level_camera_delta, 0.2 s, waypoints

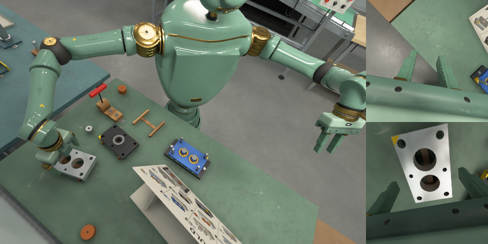R -338 709 268, 0 100 1, 25 -1 97, 109. L 540 486 259, 1 89 -46, -100 0 -2, 37. Base. Camera 798, 12 83 55, 99 -14 0

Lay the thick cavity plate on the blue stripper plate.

R498507500500501500500 L500500500 B500500500
